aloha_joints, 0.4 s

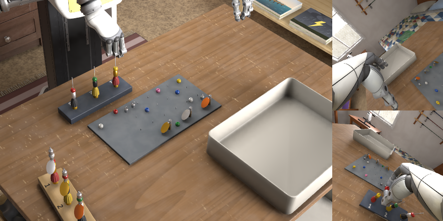R joints 91 74 -64 123 -101 76 -112, 520 -151 154, 2 7 -100, 99 13 3, 3, tips 17 37 122, 19 65 123, 7 47 74, -10 44 66. L joints 99 54 -56 100 77 -98 65, 678 135 323, 0 0 -100, -100 0 0, 104, tips 9 10 133, 25 -112 135, 6 -113 135, -11 -113 131. Torso joints 571. Camera 1686 -809 1203, -58 43 -69, 56 83 5
[1.729, 0.939, -0.969, 1.747, 1.345, -1.702, 1.140, 1.00, 0.009, 0.010, 0.133, 0.025, -0.112, 0.135, 0.006, -0.113, 0.135, -0.011, -0.113, 0.131, 1.596, 1.291, -1.113, 2.154, -1.767, 1.324, -1.958, 0.02, 0.017, 0.037, 0.122, 0.019, 0.065, 0.123, 0.007, 0.047, 0.074, -0.010, 0.044, 0.066, 0.571]

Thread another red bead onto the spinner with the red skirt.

[1.729, 0.939, -0.969, 1.747, 1.345, -1.702, 1.140, 1.00, 0.009, 0.010, 0.133, 0.025, -0.112, 0.135, 0.006, -0.113, 0.135, -0.011, -0.113, 0.131, 1.600, 1.285, -1.113, 2.153, -1.767, 1.329, -1.953, 0.00, 0.017, 0.039, 0.121, 0.019, 0.064, 0.123, 0.007, 0.047, 0.074, -0.010, 0.044, 0.067, 0.571]
